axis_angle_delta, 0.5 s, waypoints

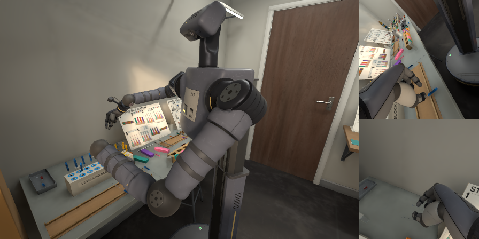R 459 -482 223, 37 21 -90, 50 -87 0, 5, tips 15 32 125, 15 61 125, 7 43 74, -10 40 66, -21 39 59. L 385 -94 105, 9 -9 -99, 82 57 3, 6, tips 15 -31 125, 15 -61 125, 6 -44 75, -10 -40 66, -22 -39 59. Base. Camera 383 577 603, -34 -88 -32, -94 35 1

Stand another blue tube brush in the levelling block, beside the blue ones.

right position: 0.0 0.0 0.0; gripper: 0.6; thumb: 0.0 0.0 0.0; index: 0.0 0.0 0.0; middle: 0.0 0.0 0.0; ring: 0.0 0.0 0.0; little: 0.0 0.0 0.0
left position: -0.8 -0.1 -0.2; rotation: 0.06 0.69 0.72 3.3; gripper: 0.6; thumb: 0.0 0.0 0.0; index: 0.0 0.0 0.0; middle: 0.0 0.0 -0.1; ring: 0.0 0.0 0.0; little: 0.0 0.0 0.0
base: 0.0 0.0 0.0
